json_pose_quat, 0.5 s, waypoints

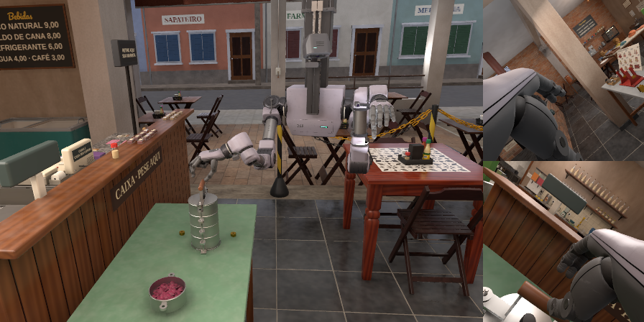R 674 -372 1094, 19 -39 -90, 35 -83 43, 39, tips 15 20 124, 23 74 125, 5 74 125, -11 40 63, -27 38 57. L 566 291 1299, 57 5 -82, -82 -2 -57, 96, tips 15 12 123, 26 -105 124, 5 -106 125, -16 -106 122, -40 -102 103. Base. Camera 1883 248 1601, -89 -32 -31, -33 94 -3
{"right": {"position": [0.674, -0.372, 1.094], "rotation": [0.215, 0.955, 0.198, 0.056], "gripper": 0.039, "thumb": [0.015, 0.020, 0.124], "index": [0.023, 0.074, 0.125], "middle": [0.005, 0.074, 0.125], "ring": [-0.011, 0.040, 0.063], "little": [-0.027, 0.038, 0.057]}, "left": {"position": [0.566, 0.291, 1.299], "rotation": [0.224, -0.685, 0.665, -0.196], "gripper": 0.096, "thumb": [0.015, 0.012, 0.123], "index": [0.026, -0.105, 0.124], "middle": [0.005, -0.106, 0.125], "ring": [-0.016, -0.106, 0.122], "little": [-0.040, -0.102, 0.103]}, "base": [0.000, 0.000, 0.000]}

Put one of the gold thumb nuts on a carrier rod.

{"right": {"position": [0.663, -0.416, 1.117], "rotation": [0.118, 0.926, 0.344, 0.102], "ring": [-0.012, 0.040, 0.065], "little": [-0.027, 0.038, 0.059]}, "left": {"rotation": [0.224, -0.685, 0.665, -0.195]}}
